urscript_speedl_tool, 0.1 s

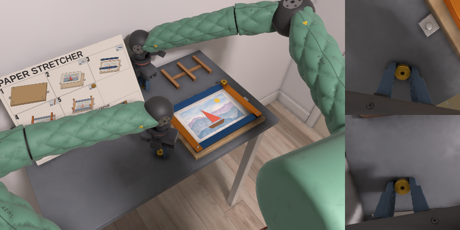R -108 826 863, 0 100 0, 67 0 -74, 25. L -35 825 540, 0 100 0, 95 0 -31, 25. Base. Camera 1640, 1 76 65, 100 -1 0

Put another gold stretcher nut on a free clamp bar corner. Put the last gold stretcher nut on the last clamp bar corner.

speedl(in_tool([0.008, 0.002, -0.050, 0.00, 0.00, 0.00]), a=5) # right
rq_move(255) # right
speedl(in_tool([-0.003, -0.001, -0.047, 0.00, 0.00, 0.00]), a=5) # left
rq_move(255) # left
set_base([0.000, 0.000, 0.00])
